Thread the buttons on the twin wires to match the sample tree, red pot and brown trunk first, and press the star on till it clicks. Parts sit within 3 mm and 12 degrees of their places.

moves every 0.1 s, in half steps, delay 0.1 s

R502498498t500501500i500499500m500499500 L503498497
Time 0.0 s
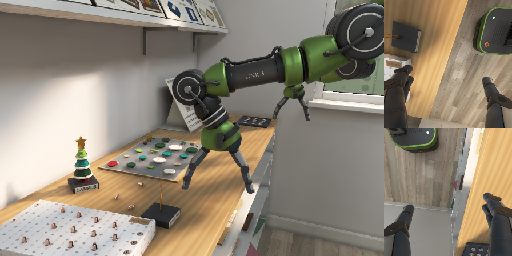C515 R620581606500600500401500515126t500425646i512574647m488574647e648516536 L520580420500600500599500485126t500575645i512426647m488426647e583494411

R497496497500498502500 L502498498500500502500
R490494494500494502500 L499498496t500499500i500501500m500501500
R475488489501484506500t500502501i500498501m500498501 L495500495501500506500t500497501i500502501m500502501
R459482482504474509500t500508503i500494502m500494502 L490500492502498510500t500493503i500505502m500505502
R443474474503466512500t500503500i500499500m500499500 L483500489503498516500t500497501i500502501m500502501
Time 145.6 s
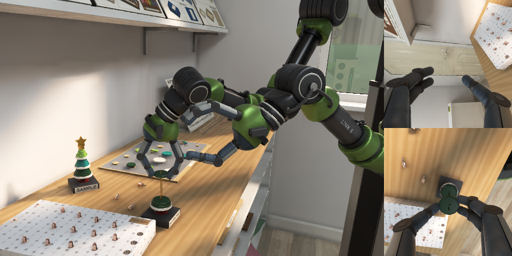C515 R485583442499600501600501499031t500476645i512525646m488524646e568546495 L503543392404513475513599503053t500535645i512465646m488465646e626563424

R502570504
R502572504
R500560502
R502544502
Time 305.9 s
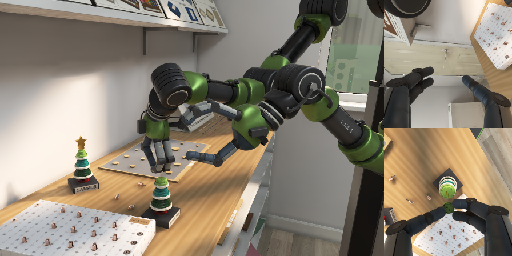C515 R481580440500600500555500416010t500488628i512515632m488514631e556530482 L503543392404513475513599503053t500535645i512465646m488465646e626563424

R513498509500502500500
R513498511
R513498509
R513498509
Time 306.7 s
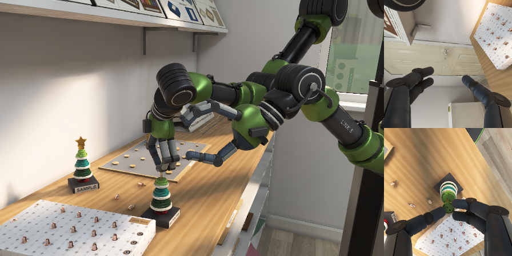C515 R485580442500600501554500416010t500488628i512515632m488514631e558533484 L503543392404513475513599503053t500535645i512465646m488465646e626563424

R504512502
R502512502
R502512502
R502512502
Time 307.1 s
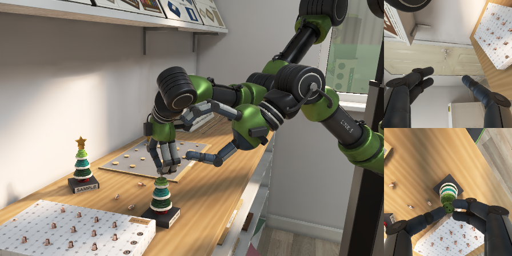C515 R485582442501600501554500416010t500488628i512515632m488514631e559534484 L503543392404513475513599503053t500535645i512465646m488465646e626563424

R502512504
R502514504
R502512502
R502512502
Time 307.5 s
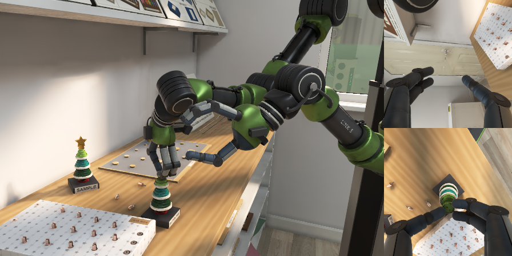C515 R485585442501600501554500416010t500488628i512515632m488514631e559534484 L503543392404513475513599503053t500535645i512465646m488465646e626563424

R502510502
hold
Rt500503498i500497498m500498499
Rt500501500i500499500m500499500
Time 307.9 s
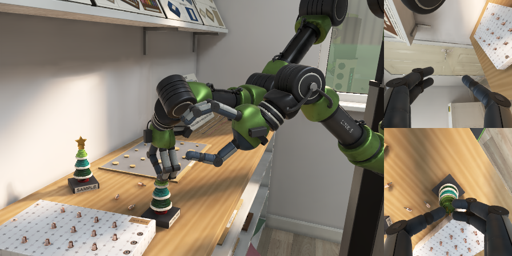C515 R485587442501600501554500416010t500488628i512515632m488514631e559534484 L503543392404513475513599503053t500535645i512465646m488465646e626563424

Rt500499500i500501500m500501500
Rt500498500i500502500m500502500
Rt500496500i500504500m500504500
Rt500493501i500506500m500506500
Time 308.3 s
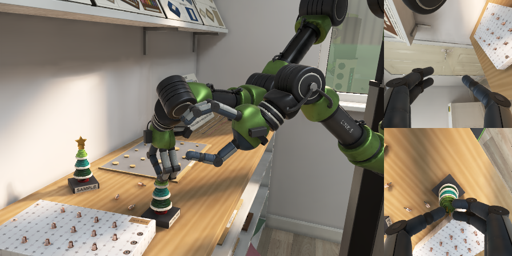C515 R485587442501600501554500416011t500487628i512516632m488515631e559534484 L503543392404513475513599503053t500535645i512465646m488465646e626563424

Rt500493501
Ri500502499
hold
hold
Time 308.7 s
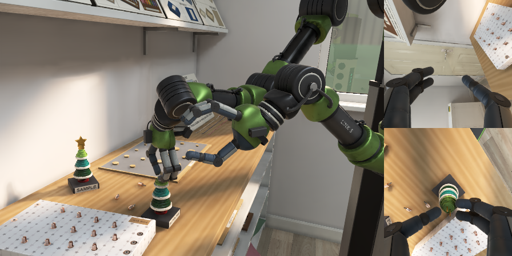C515 R485587442501600501554500416024t500479629i512521631m488520631e559534484 L503543392404513475513599503053t500535645i512465646m488465646e626563424

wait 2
R502486502
R502474502498500502500
R502454504
R504440504498500502500
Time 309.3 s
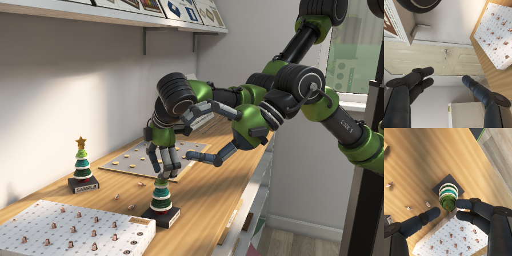C515 R485585442500600501554500416025t500479629i512520631m488521631e559534484 L503543392404513475513599503053t500535645i512465646m488465646e626563424

R504438504
R502446504
R501456512
R500464524
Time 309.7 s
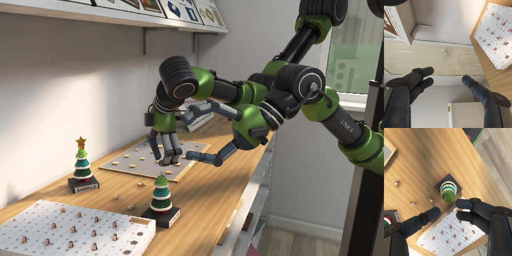C515 R485575443499600500554500416025t500479629i512520631m488521631e559534484 L503543392404513475513599503053t500535645i512465646m488465646e626563424

R496476548500498500500
R492488575500496500500
R490500603500494500500
R488508623500494500500m500499499
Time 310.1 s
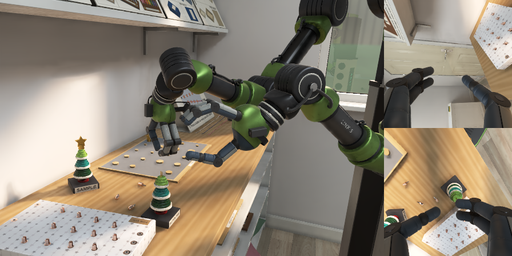C515 R484572450499600500555500417025t500479629i512520631m488521631e559536488 L503543392404513475513599503053t500535645i512465646m488465646e626563424

R486514635500492500500
R485516642500492500500
R485518644500492500500
R483518642500492502500i500499500
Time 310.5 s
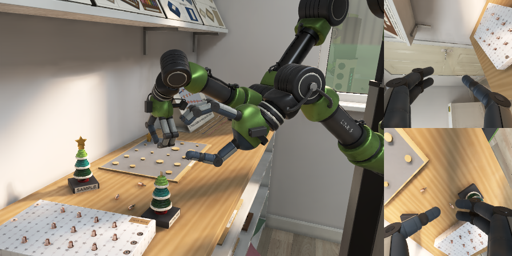C515 R481574472500600499559500419024t500479629i512520631m488520630e562544499 L503543392404513475513599503053t500535645i512465646m488465646e626563424

R485520642502492502500t500501500
R485520642502492502500
R485520642502492500500
R485520642500494500500
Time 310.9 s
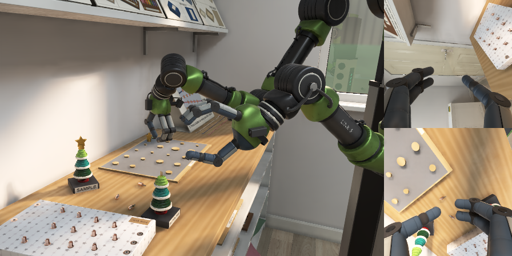C515 R478578494499600500562500422023t500480629i512520631m488520630e565550510 L503543392404513475513599503053t500535645i512465646m488465646e626563424

R483518642500494500500m500499500
R485520642500492500500
R485518642500492502500
R485520642502492502500
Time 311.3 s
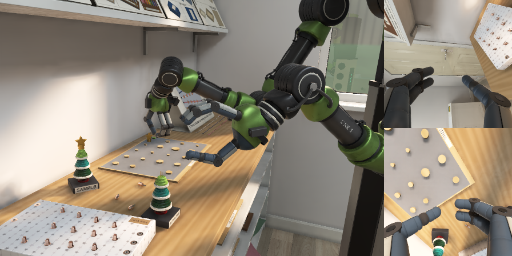C515 R475581517500600499565499424023t500480629i512519631m488519630e567553520 L503543392404513475513599503053t500535645i512465646m488465646e626563424

R485518642502492502500t500502499i500498499m500499500
R483518642t500500501i500499500m500500501
R485520642500492500500t500502499i500498499m500499499
R483520642t500500501i500500501m500500501
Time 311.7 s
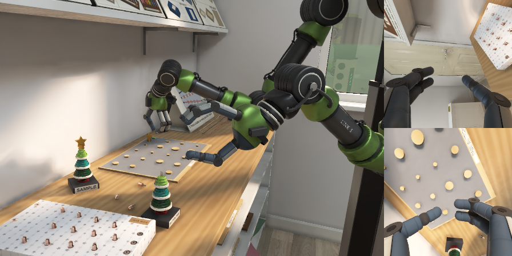C515 R472584540500600500568500427021t500480629i512518630m488519631e567554528 L503543392404513475513599503053t500535645i512465646m488465646e626563424

R485518642500492502500i500499500m500499500
R485518642502492502500
R485518640502492502500
R485518640500492502500t500501499
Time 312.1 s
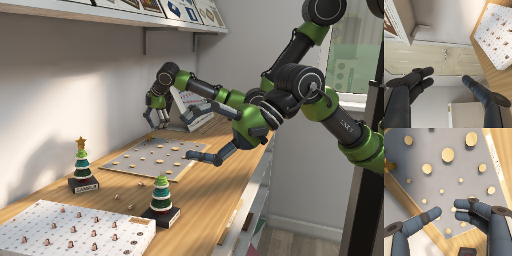C515 R469588563500600499572500430020t500481630i512518630m488518631e565553537 L503543392404513475513599503053t500535645i512465646m488465646e626563424

R485518640500492502500t500501500m500499500
R485518642500492502500
R485518642502494502500
R485520640502494502500t500501500
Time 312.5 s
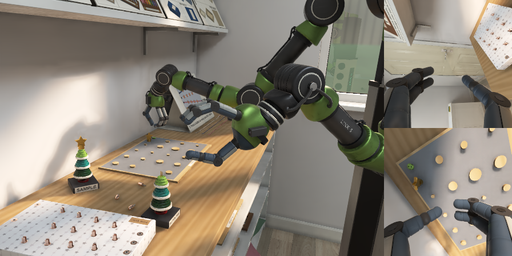C515 R466591585500600499575500434019t500481630i512518630m488517631e561549546 L503543392404513475513599503053t500535645i512465646m488465646e626563424

R484528636502494500500i500499500
R486540627500494500500
R490560601500494502500
R494576573
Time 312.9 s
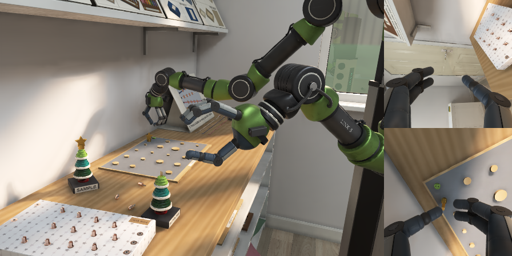C515 R463596607500600499577499436018t500482630i512517630m488517631e555542557 L503543393404513475513599503053t500535645i512465646m488465646e626563424

R497572542
R500554522502498502500
R501530508
R502514502
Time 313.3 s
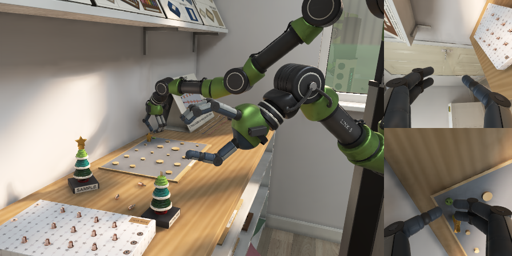C515 R463607615500600499578500438018t500482630i512517630m488517631e551536563 L503543393404513475513599503053t500535645i512465646m488465646e626563424

hold
hold
hold
hold
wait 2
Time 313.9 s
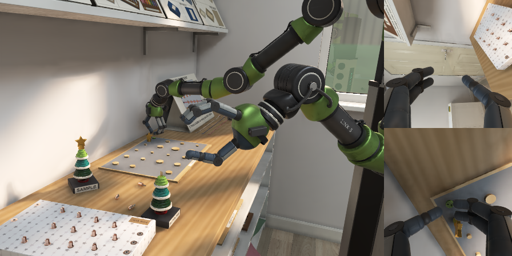C515 R462609615499600500578500438018t500482630i512517630m488517631e551535564 L503543393404513475513599503053t500535645i512465646m488465646e626563424

hold
hold
hold
R502496496
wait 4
R502502494
R501506492500500498500
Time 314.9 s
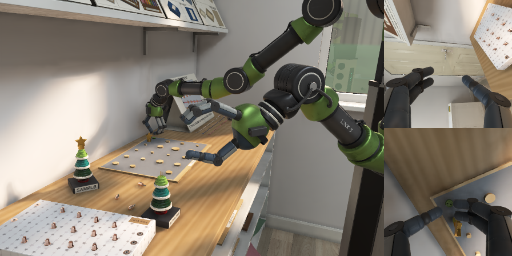C515 R462609615499600500578500438018t500482630i512517630m488517631e551536563 L503543393404513475513599503053t500535645i512465646m488465646e626563424

R501518492
R500524496
R502526498
R502522498
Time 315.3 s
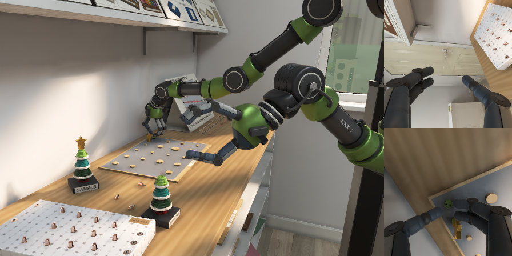C515 R462611614500600500578500438018t500482630i512517630m488517631e550535563 L503543393404513475513599503053t500535645i512465646m488465646e626563424

hold
R502504498
hold
hold
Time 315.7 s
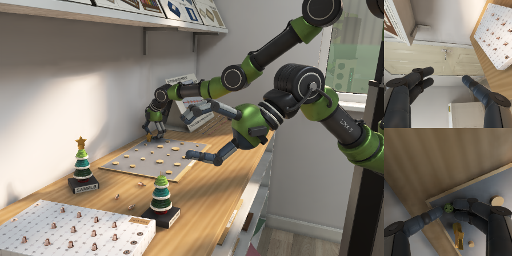C515 R462614614500600500578500438018t500482630i512517630m488517631e549533564 L503543393404513475513599503053t500535645i512465646m488465646e626563424

Rt500504500i500496500m500496500
Rt500505500i500495500m500495500
Rt500505500m500495500
Rt500505500i500495500m500495500
Rt500500499i500500501m500495500
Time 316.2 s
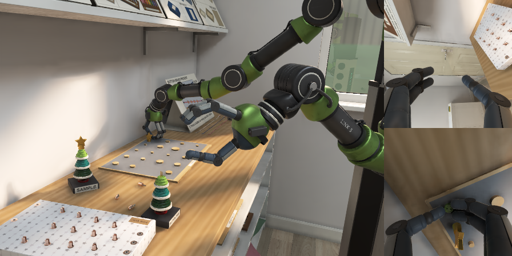C515 R462614614500600500578500438009t500487630i512513631m488513631e549533564 L503543393404513475513599503053t500535645i512465646m488465646e626563424

Rt500501500i500499500m500499500
Rt500503498i500498498m500499498
Rt500505498m500499498
Rt500504498
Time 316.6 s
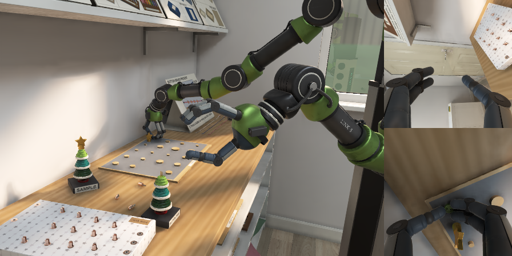C515 R462614614500600500578500438007t500488629i512512631m488511631e549533564 L503543393404513475513599503053t500535645i512465646m488465646e626563424

Ri500497499m500497499
Ri500496498
R502494498
R502486498
R502468498
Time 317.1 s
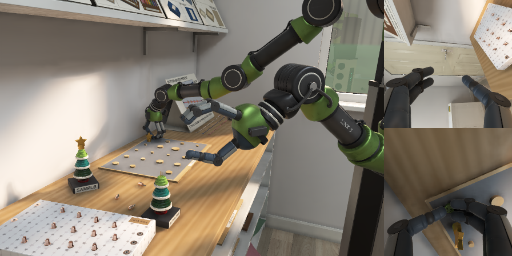C515 R462614614500600500578500438006t500489629i512512631m488511631e549533564 L503543393404513475513599503053t500535645i512465646m488465646e626563424

R502446500t500503499i500497499
R505430490502504502500t500504498m500498499
R508424473502510502500i500497499
R512436447500522502500m500497499
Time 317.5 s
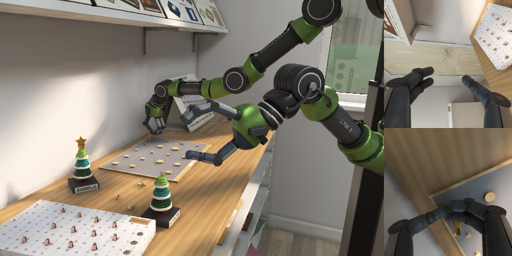C515 R462607614500600500578500437004t500490629i512511630m488510630e551536563 L503543393404513475513599503053t500535645i512465646m488465646e626563424

R516458423500534500500t500505497i500496498
R519482404500542500500
R518496394500546498500m500497498
R520504392500548500500
